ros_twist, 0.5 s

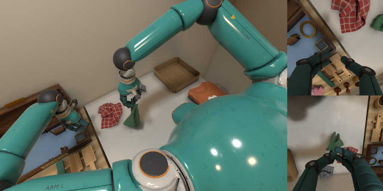R 345 146 1044, 0 5 -100, 0 100 5, 0, tips 0 -6 147, 12 7 148, -12 7 147. L 421 406 955, 0 0 -100, -64 -77 0, 28, tips 0 23 145, 12 -22 147, -12 -22 147. Base. Camera 1 254 1545, 55 -27 -79, -53 -85 -8

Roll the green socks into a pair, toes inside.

right_twist: {linear: {x: -0.005, y: -0.145, z: -0.151}, angular: {x: 0.31, y: 0.01, z: 0.00}}
right_gripper: {position: 0.000}
right_thumb: {thumb_x: 0.000, thumb_y: 0.000, thumb_z: 0.000}
right_index: {index_x: 0.000, index_y: 0.000, index_z: 0.000}
right_middle: {middle_x: 0.000, middle_y: 0.000, middle_z: 0.000}
left_twist: {linear: {x: 0.000, y: 0.000, z: 0.000}, angular: {x: 0.00, y: 0.00, z: 0.00}}
left_gripper: {position: 0.028}
left_thumb: {thumb_x: 0.000, thumb_y: 0.000, thumb_z: 0.000}
left_index: {index_x: 0.000, index_y: 0.000, index_z: 0.000}
left_middle: {middle_x: 0.000, middle_y: 0.000, middle_z: 0.000}
cmd_vel: {linear: {x: 0.000, y: 0.000}, angular: {z: 0.000}}
